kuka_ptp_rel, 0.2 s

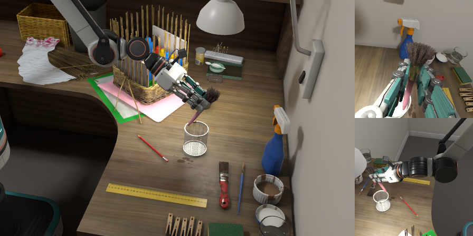R joints -12 47 148 -32 38 39, 837 88 977, 84 -16 -52, -19 -98 0, 21. Torso joints 147. Camera 905 -893 1661, -11 78 -61, 98 17 4

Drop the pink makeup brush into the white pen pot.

PTP_REL {A1 -1.44, A2 1.67, A3 1.60, A4 -7.72, A5 -2.25, A6 7.84}
GRIP(12.5)
